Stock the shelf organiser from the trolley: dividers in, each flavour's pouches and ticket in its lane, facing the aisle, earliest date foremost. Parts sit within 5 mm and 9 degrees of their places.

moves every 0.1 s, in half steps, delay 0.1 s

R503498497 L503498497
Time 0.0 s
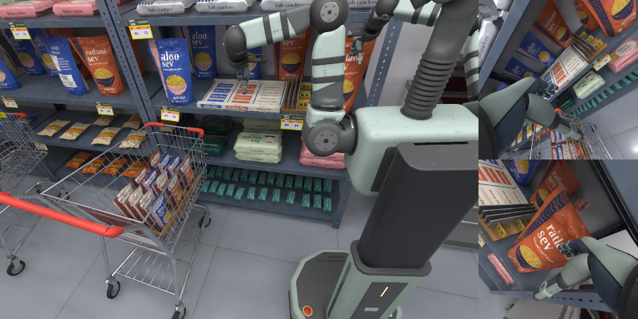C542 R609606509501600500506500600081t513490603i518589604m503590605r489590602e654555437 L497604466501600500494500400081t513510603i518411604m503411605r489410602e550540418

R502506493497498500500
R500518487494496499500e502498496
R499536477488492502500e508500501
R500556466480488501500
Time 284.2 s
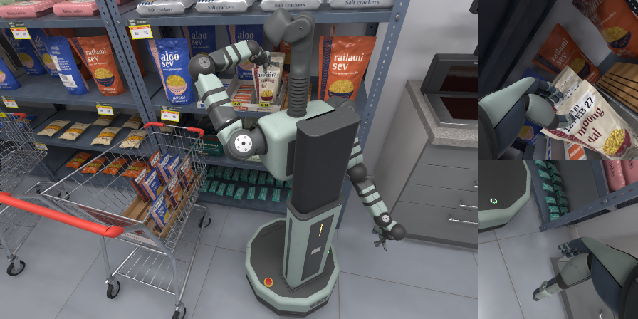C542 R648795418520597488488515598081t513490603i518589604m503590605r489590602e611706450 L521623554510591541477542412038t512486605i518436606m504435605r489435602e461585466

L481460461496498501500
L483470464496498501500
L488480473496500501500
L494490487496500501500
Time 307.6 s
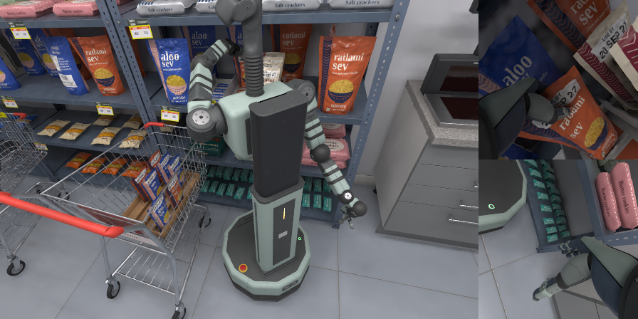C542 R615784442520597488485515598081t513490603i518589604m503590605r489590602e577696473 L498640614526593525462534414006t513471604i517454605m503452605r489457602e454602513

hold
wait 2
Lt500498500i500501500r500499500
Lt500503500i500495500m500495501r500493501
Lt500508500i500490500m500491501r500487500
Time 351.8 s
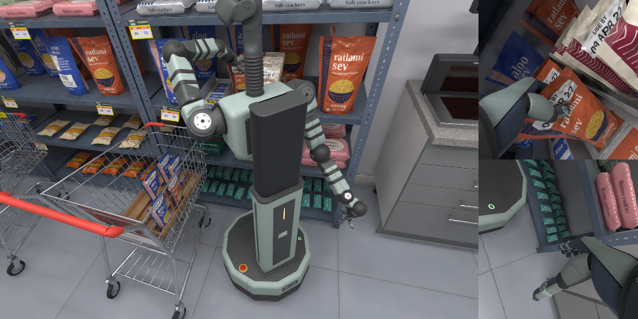C542 R615784442520597488485515598081t513490603i518589604m503590605r489590602e577696473 L491640581510597524460526412006t514469604i518451605m503451605r490455603e433581496

hold
hold
L496500495
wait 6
Lt499499500i500501500r500499500
Lt499504500i500496500m500496500r499494500
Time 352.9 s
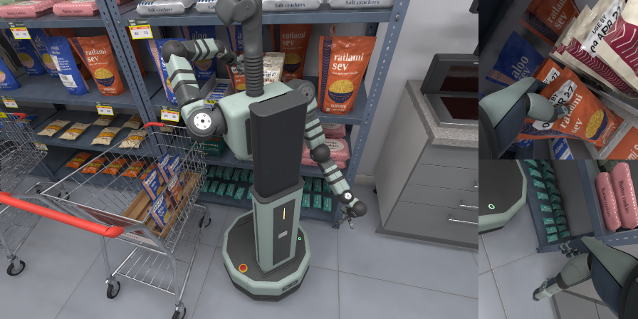C542 R615784442520597488485515598081t513490603i518589604m503590605r489590602e577696473 L490640580510597524460526412006t514469604i518451605m503451605r490455603e433581495

Lt499509500i500492500m500491500r500491500
Lt499511500i500491500m500491500r500488500
Lt499510500r500490500
Lt499505500
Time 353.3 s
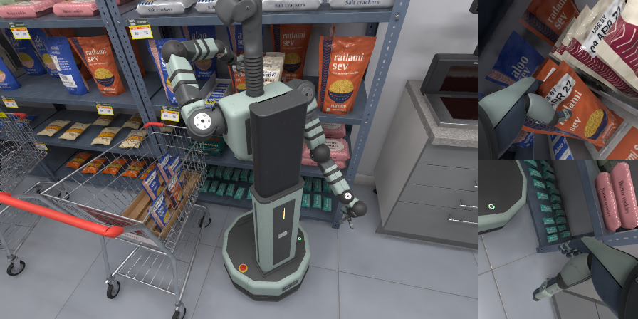C542 R615784442520597488485515598081t513490603i518589604m503590605r489590602e577696473 L490640580510597524460526412024t513479604i518442605m503442605r490444603e433581496

Lt500502500
Lm500499500
L499494498t500502500i500498500m500497500r500497500
L499488498504498499500t500505500i500494500m500494500r500494500
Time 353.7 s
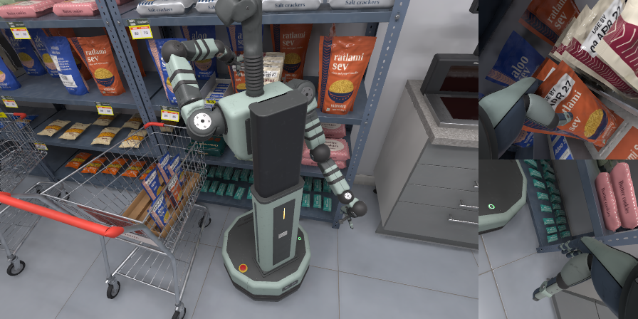C542 R615784442520597488485515598081t513490603i518589604m503590605r489590602e577696473 L490640581510597523460526412028t513481604i518441605m503441605r489440602e433581495

L499474496507492496500
L498460494512488495500
L498448494515486496500
L499442493516484494500
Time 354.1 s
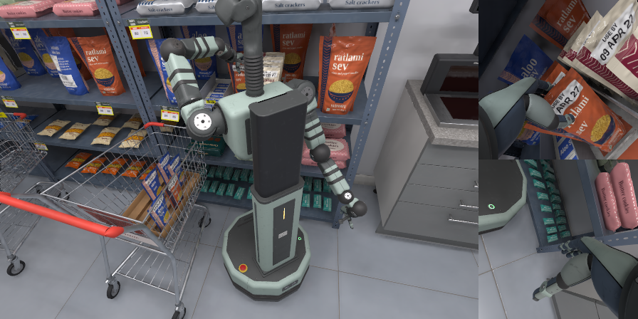C542 R615784442520597488485515598081t513490603i518589604m503590605r489590602e577696473 L490632581511594532468534412038t512485604i518435605m503435605r489435603e433577492

L496440483516486494500
L489444468515488496500
L483452452512492495500
L480460438512496495500
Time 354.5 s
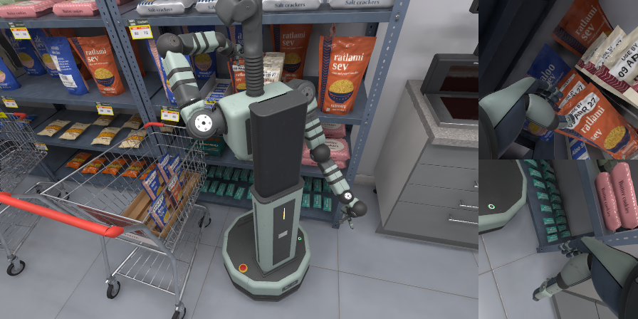C542 R615784442520597488485515598081t513490603i518589604m503590605r489590602e577696473 L489621575511590543477544413038t512486604i518435605m503435605r489435603e431571484

L480470441509498498500
L484480456504500499500
L490488475502500499500
L495496491
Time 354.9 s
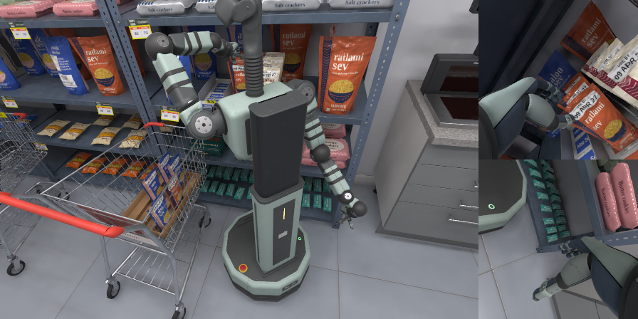C542 R614784442520597488485515598081t513490603i518589604m503590605r489590602e577696473 L486616565512587547478549415038t512486604i518435605m503435605r489435603e426568475

hold
hold
hold
hold
L492506496500498500500
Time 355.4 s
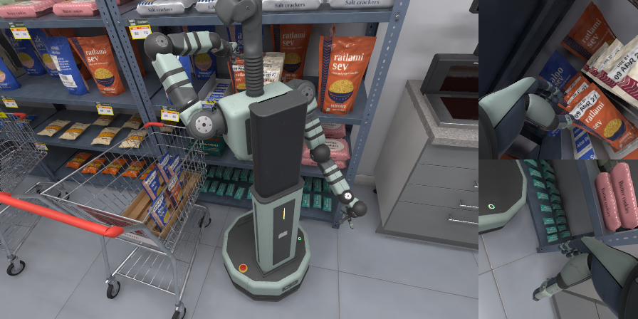C542 R615784442520597488485515598081t513490603i518589604m503590605r489590602e577696473 L486616565512588547479548415038t512486604i518435605m503435605r489435603e426568475

L482514497498496501500
L465524495496490501500
L452534493494486499500e479510499
L438546491492484499500
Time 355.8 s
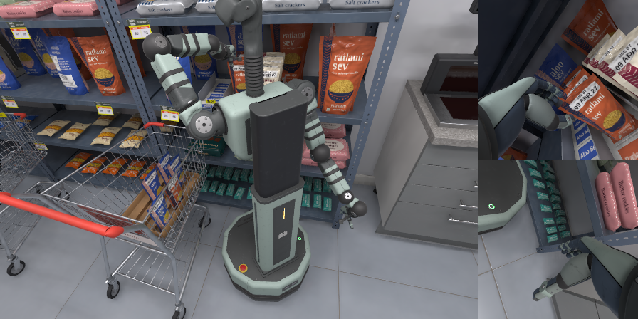C542 R615784442520597488485515598081t513490603i518589604m503590605r489590602e577696473 L479621564509589545484546413038t512486604i518435605m503435605r489435603e424569475

L424558490490480500500
L416564489490478500500
L416564489490478500500
L415566488487476500500
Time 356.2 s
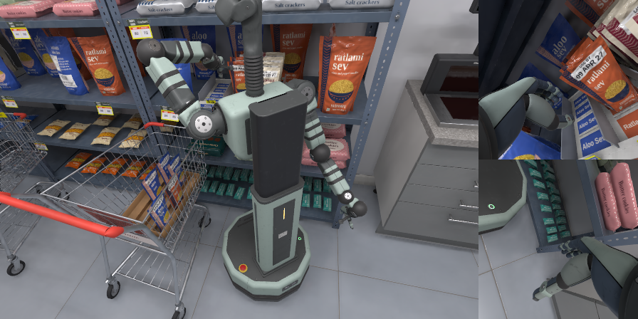C542 R614784442520597488485515598081t513490603i518589604m503590605r489590602e577696473 L462634562502592539498539408038t512486604i518435605m503435605r489435603e418573474

L415566485487476500500
L417566481489476499500
L417564475489476499500e469526500
L420564470489476499500e468526496
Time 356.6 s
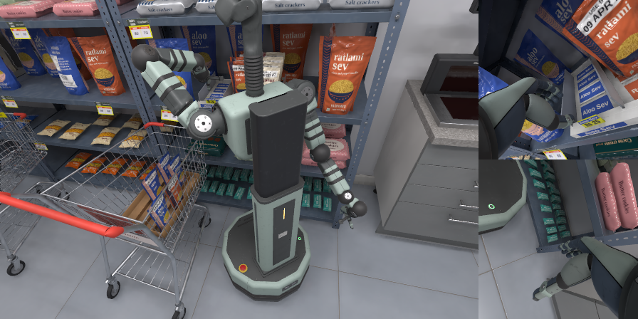C542 R614784442520597488485515598081t513490603i518589604m503590605r489590602e577695473 L444649558497595530515530406038t512486604i518435605m503435605r489435603e411577474

L423564463489474499500e469526494
L423562460489474496500e470526491
L423564457489474496500
L423564454489474496500
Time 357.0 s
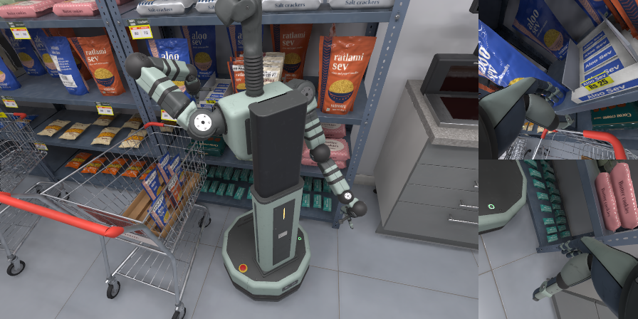C542 R614784442520597488485515598081t513490603i518589604m503590605r489590602e577695473 L428663549494598521533522408038t512486604i518435605m503435605r489435603e404583472

L428562453489474496500
L430560449488474495500
L433562444488474495500
L436562436489472493500e467536476
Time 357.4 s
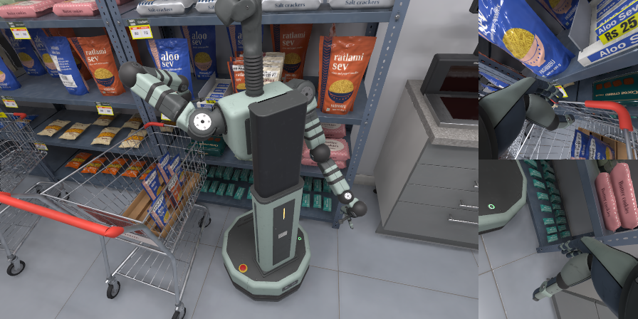C542 R614784442520597488485515598081t513490603i518589604m503590605r489590602e577695473 L413677537495599511551512415038t512486604i518435605m503435605r489435603e398589468

L441560432489472493500e467536470
L446558428488472492500e470534467
L447556427488470492500e471534465
L452556423490470490500e472536460
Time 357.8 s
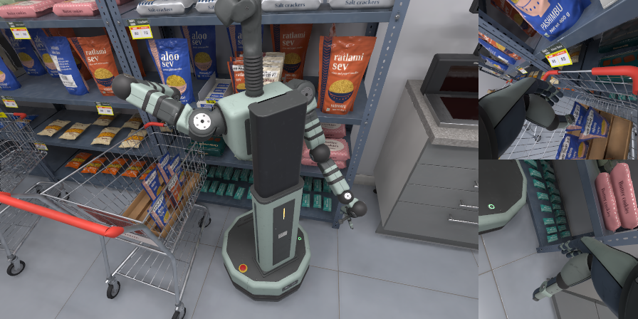C542 R614784442520597488485515598081t513490603i518589604m503590605r489590602e577696473 L401690522500600502568502427038t512486604i518435605m503435605r489435603e391597461

L457558419490470490500
L464558416491470489500
L470556413491468489500
L474556412490468488500
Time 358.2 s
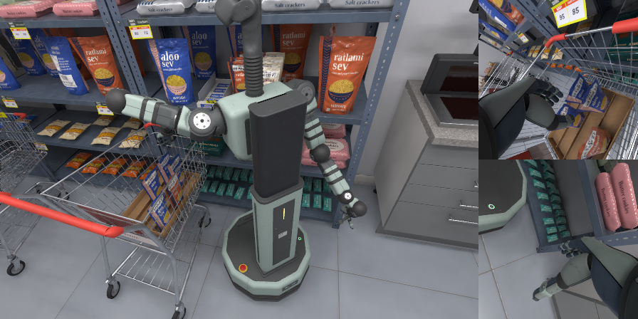C542 R614784442520597488485515598081t513490603i518589604m503590605r489590602e577696473 L393703503509600496583491445038t512486604i518435605m503435605r489435603e386605451

L480556416491470486500
L484558425494472489500
L487556438494478492500
L493550457495484494500
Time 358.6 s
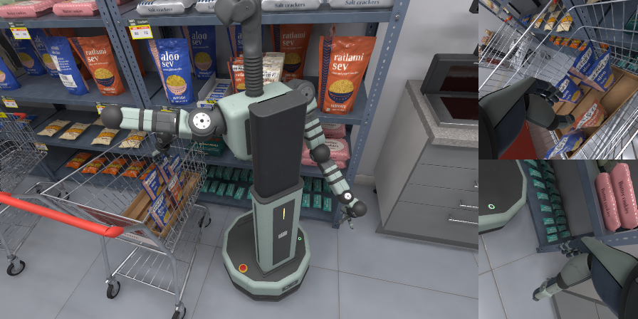C542 R614784442520597488485515598081t513490603i518589604m503590605r489590602e577696473 L390715487518598494591481463038t512486604i518435605m503435605r489435603e383614440

L495542473496490495500
L497530487499494498500e496524495
L499520496e497518500
L501510502e500504503
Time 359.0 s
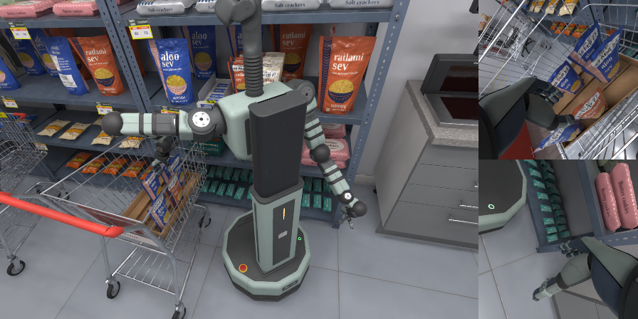C542 R614784442520597488485515598081t513490603i518589604m503590605r489590602e577695473 L390722483520598493593478469038t512486604i518435605m503435605r489435603e382619439

hold
L503500500
hold
hold
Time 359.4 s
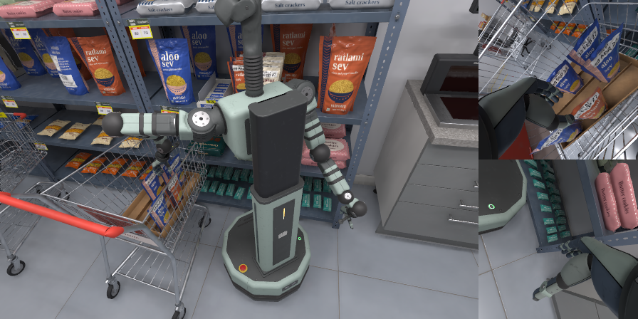C542 R614784442520597488485515598081t513490603i518589604m503590605r489590602e577695473 L390723483520598493593479469038t512486604i518435605m503435605r489435603e382619440

L501508502
L503520503
L504536507
L503548510
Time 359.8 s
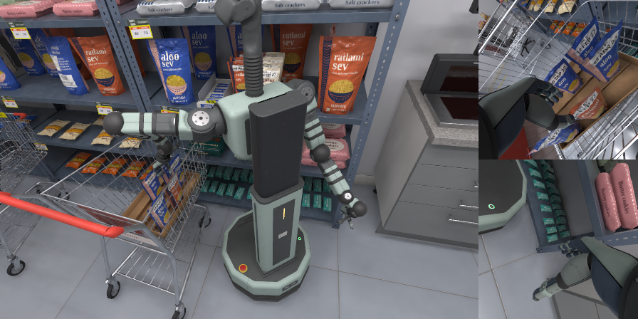C542 R614784442520597488485515598081t513490603i518589604m503590605r489590602e577695473 L390727483520598493593479469038t512486604i518435605m503435605r489435603e382620444

L504554507
L504556505500502497500
L503554503
L503552503
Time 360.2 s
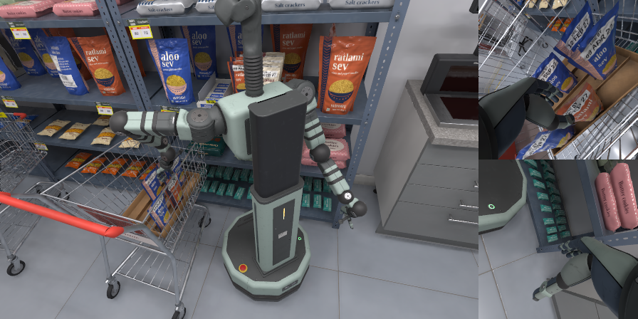C542 R614784442520597488485515598081t513490603i518589604m503590605r489590602e577695473 L390739484521597493592478468038t512486604i518435605m503435605r489435603e382626452

L503550500
L503546500
L501534502
L501522502
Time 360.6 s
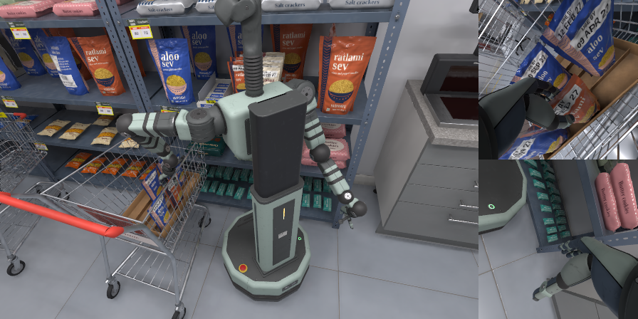C542 R614784442520597488485515598081t513490603i518589604m503590605r489590602e577695473 L390749484521598493592478468038t512486604i518435605m503435605r489435603e383633459

hold
L502502499
hold
Lt500496500i500504500m500503500r500504500
Lt500494500i500505500m500505500r500506500
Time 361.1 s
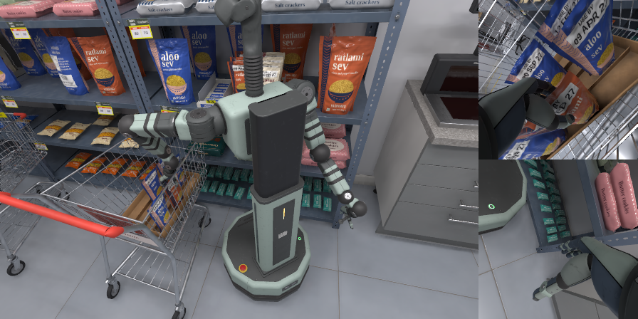C542 R614784442520597488485515598081t513490603i518589604m503590605r489590602e577695473 L390750484521598493592478468037t512485604i518436605m503436605r489435603e384634459

Li500505500
Lt500496500i500506500m500505500r500506500
Lt500496500i500506500m500505500r500506500
Li500506500r500506500
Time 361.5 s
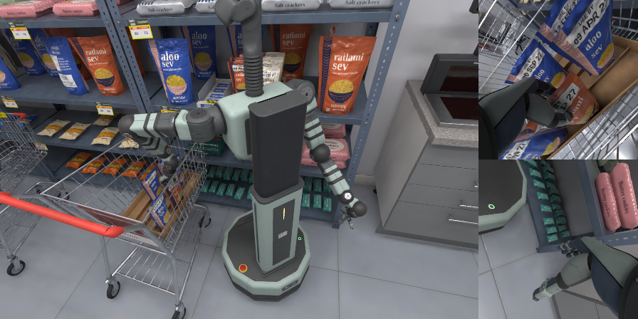C542 R614784442520597488485515598081t513490603i518589604m503590605r489590602e577695473 L390750484521598493592478468025t513480604i518442606m503442605r489443603e384634459

Lt500496500i500506500m500505500r500506500
Lt500495500i500506500m500505500r500506499
Li500507499m500505500r500507499
Lt500495500i500507499m500505500
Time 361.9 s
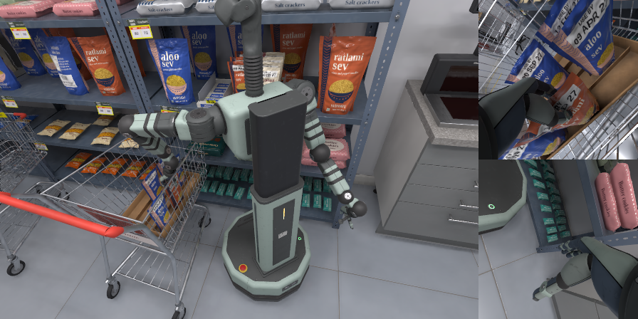C542 R614784442520597488485515598081t513490603i518589604m503590605r489590602e577695473 L390750484521598493592478468018t513478605i518448606m503447605r489449602e384634459

Lt500494500m500505500
Lt500493500m500505500
Lt500492500
Lt500494498i499503499m500502499r500503500
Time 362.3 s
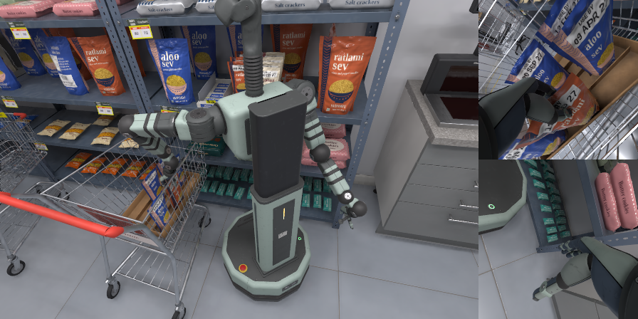C542 R614784442520597488485515598081t513490603i518589604m503590605r489590602e577695473 L390750484521598493592478468010t513474606i518452606m503451606r489452602e384634459

Lt500493498i499504499m500503499r500506500
Li500505499r500507500
hold
hold
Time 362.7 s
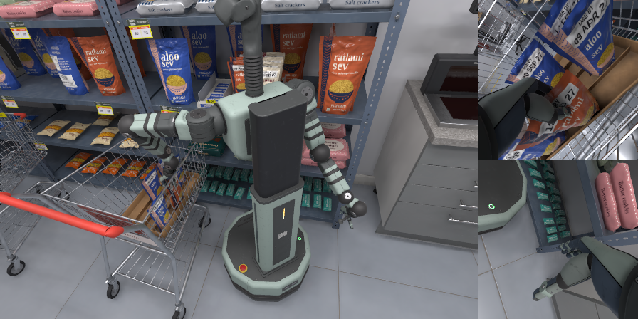C542 R614784442520597488485515598081t513490603i518589604m503590605r489590602e577695473 L390750484521598493592478468006t513472605i518454605m503453605r489457603e384634459

hold
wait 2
L503498503
hold
hold
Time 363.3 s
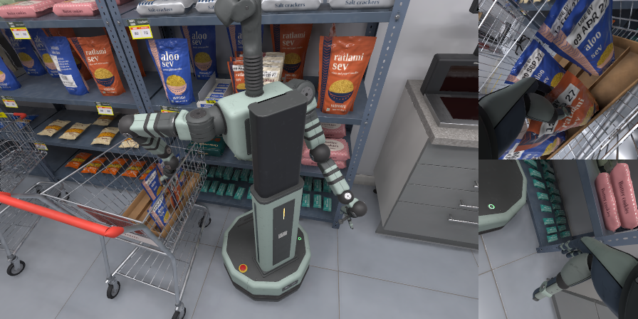C542 R614784442520597488485515598081t513490603i518589604m503590605r489590602e577695473 L390750485521598493592478468006t513472605i518454605m503454605r489458603e384634460

hold
L502494499
L502486499
L500470500
L500456500e490472469
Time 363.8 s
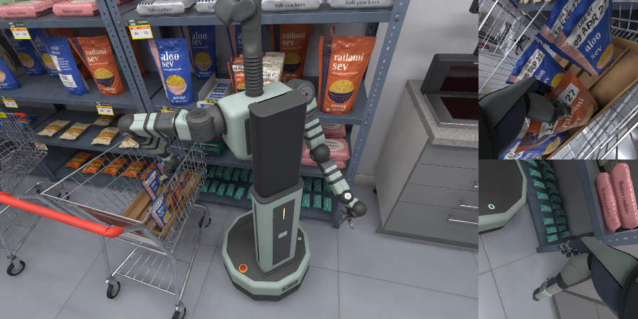C542 R614784442520597488485515598081t513490603i518589604m503590605r489590602e577695473 L390748485521598493592478468006t513472605i518454605m503454605r489458603e383632458

L499438498
L499422498
L500412497
L500406497498498501500
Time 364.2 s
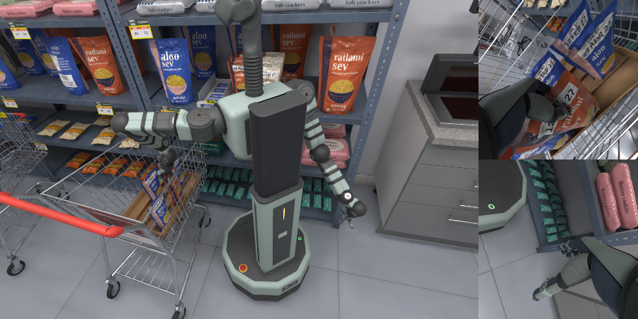C542 R614784442520597488485515598081t513490603i518589604m503590605r489590602e577695473 L390734485521598493592478468005t513472605i518455605m503454605r489458603e382622448

L500402497t500495499
L499400498e507464442
L499396498499500498500e509470436
L497396497497500497500
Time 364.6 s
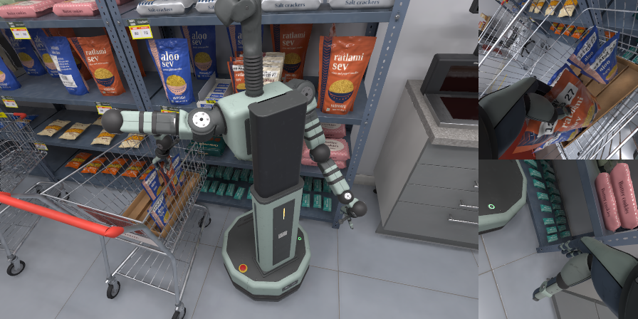C542 R614784442520597488485515598081t513490603i518589604m503590605r489590602e577696473 L391714485521597493592477469005t513471605i518455605m503454605r489458603e384614435

L497402497497500497500
L499414498m500501500e514470473
L500436500499500498500e514462486
L500460500e511472494
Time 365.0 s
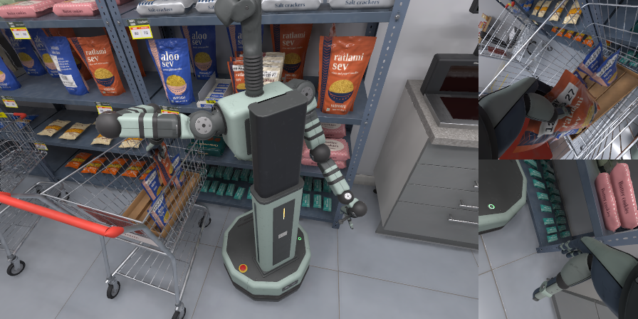C542 R614784442520597488485515598081t513490603i518589604m503590605r489590602e577695473 L390694485524597493592475468005t513471605i518455605m503454605r489458603e386608428

L500480500r501502500e506486498
Le502496499
L501498502t500496499
Li499502500
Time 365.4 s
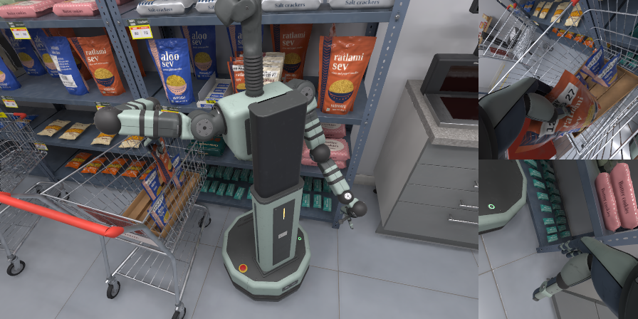C542 R614784442520597488485515598081t513490603i518589604m503590605r489590602e577695473 L390691484524597492591475468005t513472605i518455605m503454605r489459603e387606427

hold
hold
hold
hold
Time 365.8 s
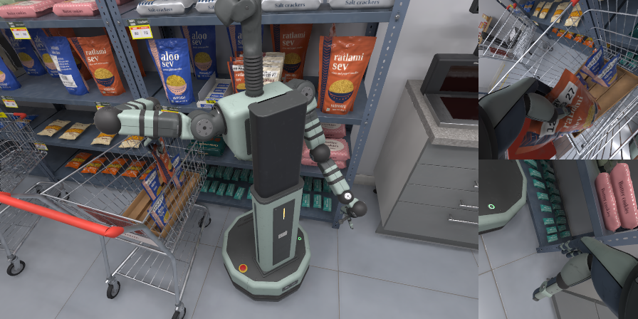C542 R614784442520597488485515598081t513490603i518589604m503590605r489590602e577695473 L390691485524597492591475468005t513472605i517454606m503454605r490459603e387606427

L502492506500502500500
L504484515500504500500
L508472525500510503500
L510462534500514503500
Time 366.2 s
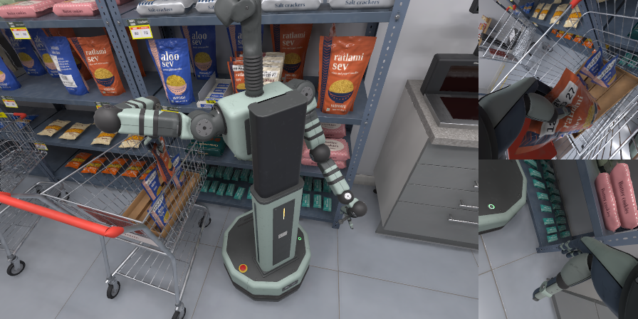C542 R614784442520597488485515598081t513490603i518589604m503590605r489590602e577695473 L391689486524597492591475466005t513472605i517454606m503454605r490459603e388602430

L511448548503518503500
L513436557503522503500
L515428565504526505500
L519422573504530505500e524454532
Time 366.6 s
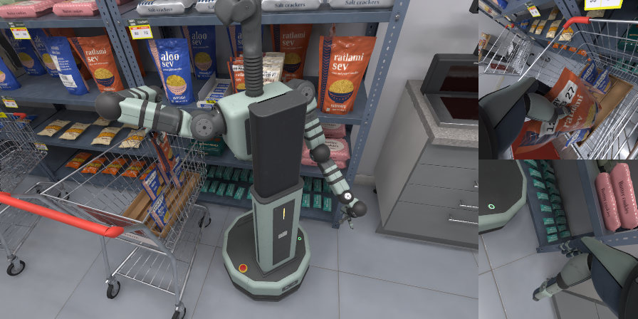C542 R614784442520597488485515598081t513490603i518589604m503590605r489590602e577695473 L392677497520597490585478453005t513472605i517454606m503454605r490459603e392592436

L524420573504530505500e525456534
L527422571505530506500
L535424570505530506500
L540426571505530506500
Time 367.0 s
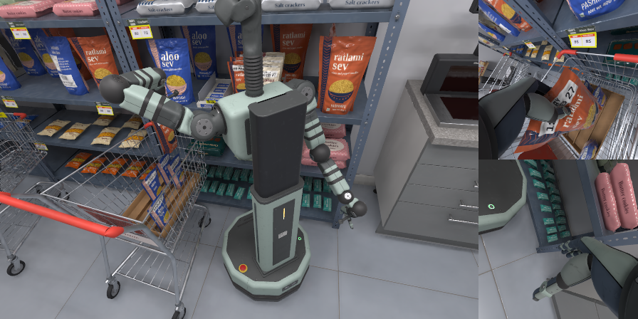C542 R614784442520597488485515598081t513490603i518589604m503590605r489590602e577695473 L397661513513599489573483434005t513472605i517454606m503454605r490459603e398582443

L547430570507530505500
L553432568507530505500
L559436562507530505500
L565438560507530505500
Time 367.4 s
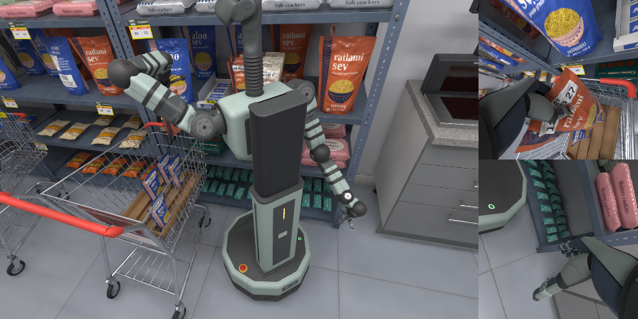C542 R614784442520597488485515598081t513490603i518589604m503590605r489590602e577695473 L406646528507599491558489419005t513472605i517454606m503454605r490459603e405574450

L570442556509530505500
L575444553511530504500e528482524
L581448545511530504500e526484522
L587452539511530504500
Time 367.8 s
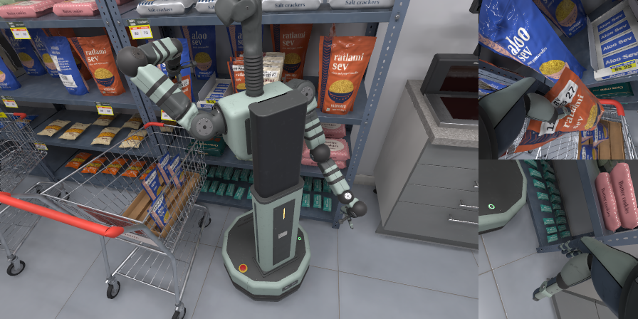C542 R614784442520597488485515598081t513490603i518589604m503590605r489590602e577695473 L421633540502600497538497408005t513472605i517454606m503454605r490459603e412570456

L592456533513532503500
L597460526513532503500
L598464518514530501500
L600468511514530501500
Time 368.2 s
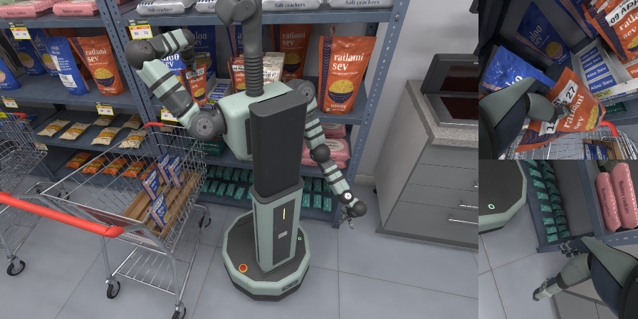C542 R614784442520597488485515598081t513490603i518589604m503590605r489590602e577695473 L441624548499600506516506401005t513471605i517454606m503454605r490459603e419566459

L601472502513530500500
L603474496514530499500
L598480497514528499500
L592486502514526499500e518496519
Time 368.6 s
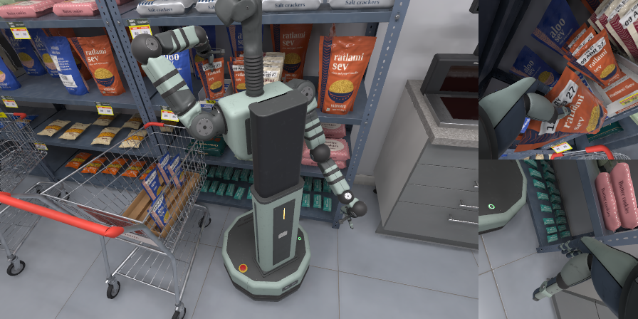C542 R614784442520597488485515598081t513490603i518589604m503590605r489590602e577695473 L463618549502599517494517402005t514471605i517454606m503454605r490459603e424563460

L581496511512522498500e520500530
L570506522509518498500
L554520531506514498500
L541530534504510499500
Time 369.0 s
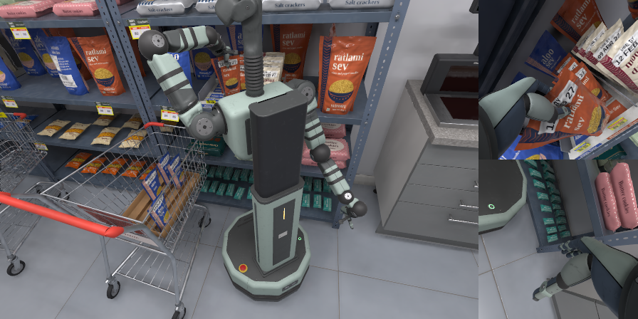C542 R614784442520597488485515598081t513490603i518589604m503590605r489590602e577695473 L480618553505597524479525405005t514471605i517454606m503454605r490459603e429563468

L525538531
L514540527
L507538515
L504534505
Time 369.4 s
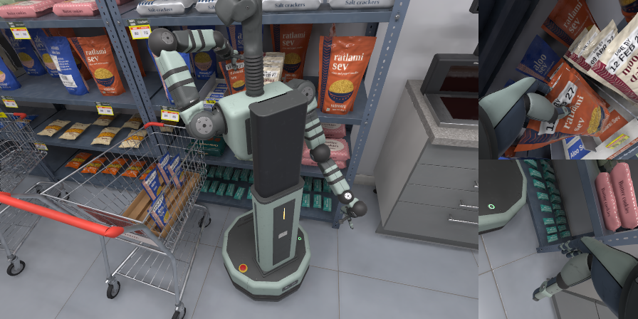C542 R615784442520597488485515598081t513490603i518589604m503590605r489590602e577695473 L486626560506597525476526406005t514471605i517454606m503454605r490459603e432566476

L500524497
L499514496
L497506497
L499502498
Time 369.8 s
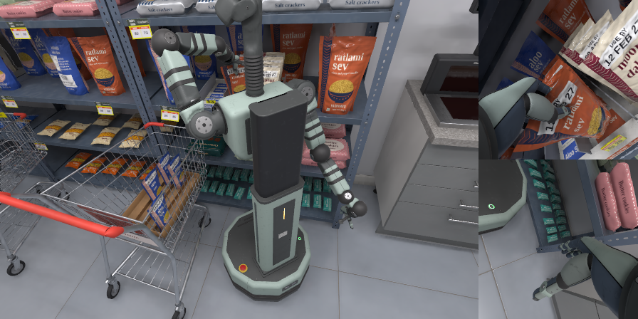C542 R615784442520597488485515598081t513490603i518589604m503590605r489590602e577695473 L486631560506597525477526406005t513471605i517454606m503454605r490459603e432567477

hold
hold
hold
hold
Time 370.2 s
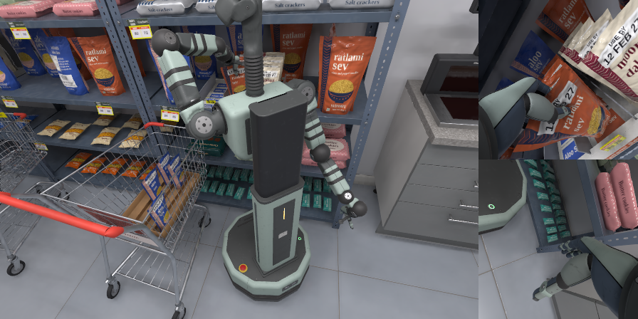C542 R615784442520597488485515598081t513490603i518589604m503590605r489590602e577695473 L486631560506597525477526406005t513471605i517454606m503454605r490459603e432567478

L497498497
hold
L497498497
hold
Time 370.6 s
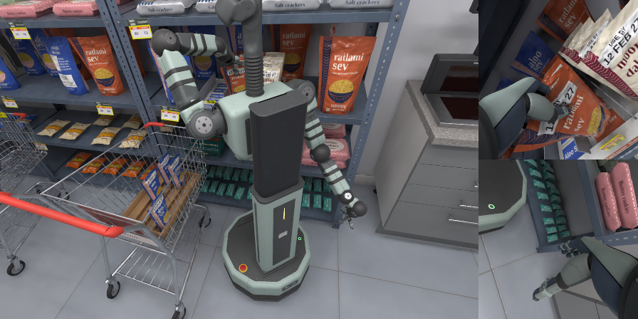C542 R615784442520597488485515598081t513490603i518589604m503590605r489590602e577695473 L486631560506597525477526406005t513471605i517454606m503454605r490459603e432567477

hold
L497498497500502500500
L497500497500506500500
L496502498500508500500
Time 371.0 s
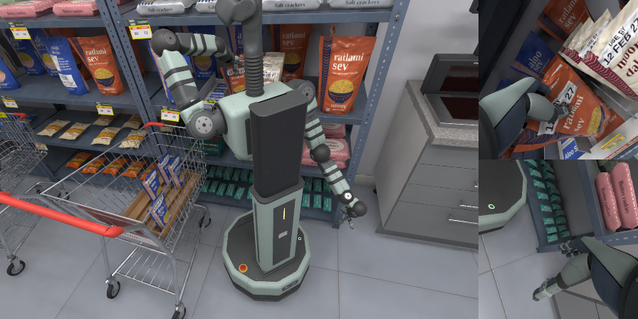C542 R615784442520597488485515598081t513490603i518589604m503590605r489590602e577695473 L486631559506597525476526406005t513471605i517454606m503454605r490459603e431567477

L495502497502512499500
L492502496500516500500
L492504496500518500500
L493506498500518500500
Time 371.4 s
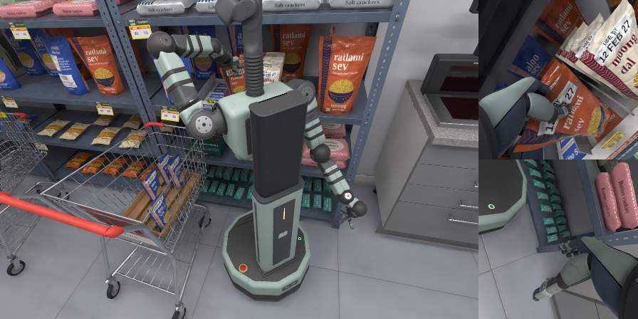C542 R615784442520597488485515598081t513490603i518589604m503590605r489590602e577695473 L485632559509597524467526409005t513471605i517454606m503454605r490459603e426569477

L493510495500518500500
L495512497500516500500
L495514497500512500500
L497516497
